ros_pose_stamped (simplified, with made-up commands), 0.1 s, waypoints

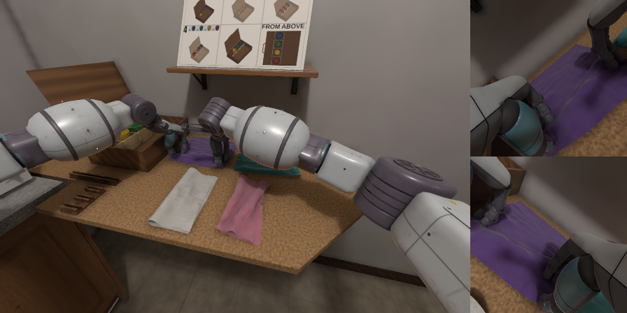R 861 178 923, 0 -1 -100, 100 5 0, 31, tips 21 32 154, 30 84 155, 6 83 154. L 888 375 920, 1 2 -100, -96 27 0, 20, tips 22 -39 153, 30 -78 154, 6 -80 155. Base. Head 10 32. Camera 247 15 1327, 84 14 -52, 17 -99 0
right_pose: {position: {x: 0.8611, y: 0.1784, z: 0.9229}, orientation: {x: 0.691, y: 0.723, z: -0.003, w: 0.005}}
right_gripper: {position: 0.0312}
right_thumb: {thumb_x: 0.0212, thumb_y: 0.0319, thumb_z: 0.1539}
right_index: {index_x: 0.0300, index_y: 0.0837, index_z: 0.1546}
right_middle: {middle_x: 0.0059, middle_y: 0.0831, middle_z: 0.1544}
left_pose: {position: {x: 0.8876, y: 0.3748, z: 0.9202}, orientation: {x: -0.605, y: 0.796, z: 0.006, w: 0.009}}
left_gripper: {position: 0.0200}
left_thumb: {thumb_x: 0.0217, thumb_y: -0.0387, thumb_z: 0.1527}
left_index: {index_x: 0.0300, index_y: -0.0782, index_z: 0.1541}
left_middle: {middle_x: 0.0059, middle_y: -0.0800, middle_z: 0.1546}
base: {forward: 0.0000, left: 0.0000, turn_left: 0.000}
head: {pan: 0.170, tilt: 0.551}

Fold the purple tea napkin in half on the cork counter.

right_pose: {position: {x: 0.8634, y: 0.1794, z: 0.9259}, orientation: {x: 0.694, y: 0.720, z: -0.002, w: 0.009}}
right_gripper: {position: 0.0478}
right_thumb: {thumb_x: 0.0212, thumb_y: 0.0223, thumb_z: 0.1532}
right_index: {index_x: 0.0298, index_y: 0.0935, index_z: 0.1546}
right_middle: {middle_x: 0.0058, middle_y: 0.0933, middle_z: 0.1544}
left_pose: {position: {x: 0.8874, y: 0.3758, z: 0.9170}, orientation: {x: -0.602, y: 0.799, z: 0.003, w: 0.011}}
left_gripper: {position: 0.0121}
left_thumb: {thumb_x: 0.0217, thumb_y: -0.0420, thumb_z: 0.1537}
left_index: {index_x: 0.0300, index_y: -0.0751, index_z: 0.1551}
left_middle: {middle_x: 0.0059, middle_y: -0.0745, middle_z: 0.1546}
base: {forward: 0.0004, left: -0.0010, turn_left: 0.000}
head: {pan: 0.151, tilt: 0.549}
